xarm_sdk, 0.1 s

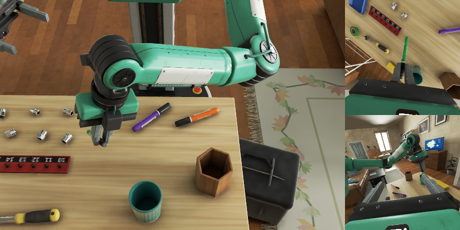R 445 -228 301, 36 93 -7, 93 -36 1, 110. L 665 -38 210, 14 -26 -96, -41 86 -29, 11. Camera 1041 130 832, -58 -2 -81, -4 100 0
right.set_servo_cartesian([445.3, -227.6, 301.3, 172.4, -86.0, 76.7])
right.set_gripper_position(850)
left.set_servo_cartesian([664.8, -37.7, 210.2, -162.9, 1.1, -154.0])
left.set_gripper_position(89)

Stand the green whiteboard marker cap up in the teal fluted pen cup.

right.set_servo_cartesian([445.4, -227.7, 301.2, 171.6, -85.9, 77.5])
left.set_servo_cartesian([676.5, -21.0, 222.4, -162.6, 9.0, -159.0])
left.set_gripper_position(0)
